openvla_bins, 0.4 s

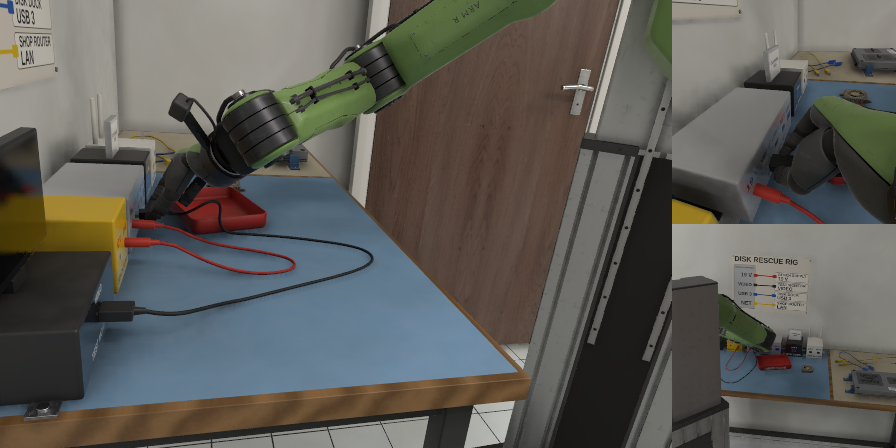R -252 -19 671, -68 72 17, -24 -43 87, 3, tips 12 36 123, 15 64 126, 7 45 63, -10 43 55. Base. Camera 268, 10 -94 -33

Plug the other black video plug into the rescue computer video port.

124 129 125 127 128 128 0 129 127 129 128 128 129 128 128 128 128 128 128 128 128 128
